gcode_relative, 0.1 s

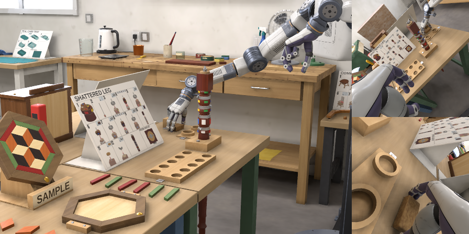R 650 -395 -2, 13 -12 -98, 73 69 1, 87, tips 15 -5 124, 24 97 125, 7 96 125, -10 43 59, -22 40 53. L 399 327 371, 0 0 -100, -62 79 0, 31, tips 13 -24 124, 21 -74 125, 4 -67 125, -10 -42 57, -22 -41 51. Base. Camera 1134 1827 587, -21 -95 -23, -98 21 0

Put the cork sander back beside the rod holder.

T1 G91 G1 X0.0 Y0.0 Z0.0 A0.0 B0.0 C0.0 S84.5
T1 M100 (index) 0.1 -2.5 0.4
T1 M100 (ring) 0.0 -1.8 1.8
T1 M100 (little) -0.3 0.3 1.9
T2 G91 G1 X0.0 Y0.0 Z0.0 A0.0 B0.0 C0.0 S31.3
